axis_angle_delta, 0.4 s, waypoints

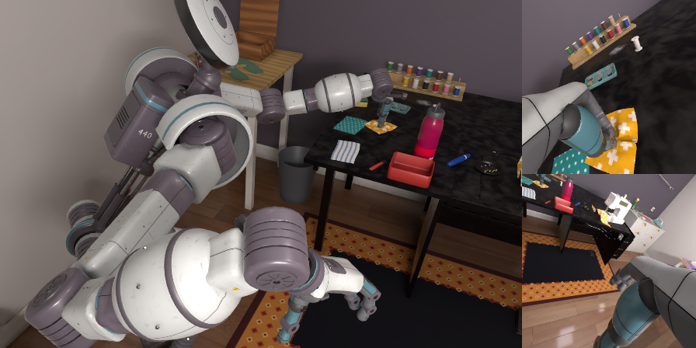R 112 -732 1033, 0 0 -100, 100 0 0, 119, tips 21 -14 152, 30 130 154, 6 130 155. L 1036 200 771, 0 -1 -100, -76 -65 0, 0, tips 21 -47 153, 26 -64 155, 8 -53 89. Base. Camera -211 -1102 1643, 38 73 -56, 90 -43 5

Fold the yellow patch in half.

right position: 0.0 0.0 0.0; thumb: 0.0 0.0 0.0; index: 0.0 0.0 0.0
left rotation: -0.38 0.85 -0.37 0.4; thumb: 0.1 -0.8 -0.3; index: 0.1 0.9 -0.3; middle: 0.1 0.0 -0.7
base: 0.0 0.0 0.0
